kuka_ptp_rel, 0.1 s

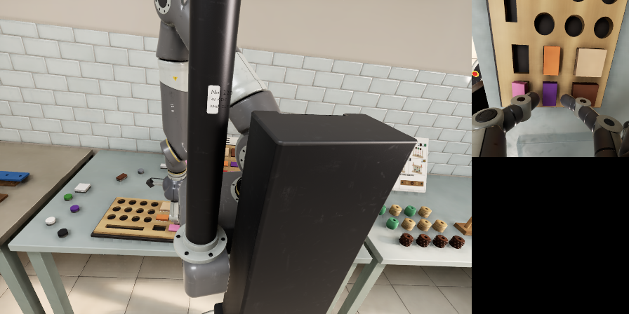R joints -36 43 -2 137 32 -2 18, 349 178 54, 5 -2 -100, 97 -25 5, 32, tips 0 -29 176, 30 124 157, 0 26 178, -30 124 157. Torso joints 879. Base. Camera -347 206 689, 84 -27 -48, -24 -96 11

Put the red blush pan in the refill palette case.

PTP_REL {A1 -0.23, A2 -0.04, A3 0.09, A4 0.17, A5 0.19, A6 -0.17, A7 0.19}
GRIP(32.1)
